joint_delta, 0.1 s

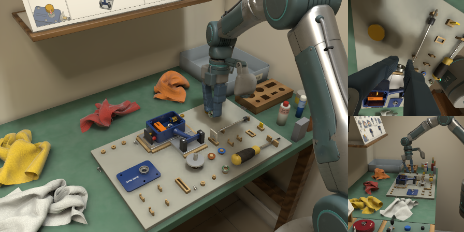R joints 25 42 86 5 67 -112, 547 -222 76, -19 19 -96, -97 8 21, 19. Torso joints 113. Base. Camera 13 436 695, 59 -53 -60, -66 -75 0

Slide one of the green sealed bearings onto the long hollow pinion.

R477543415552551498499 B500500500
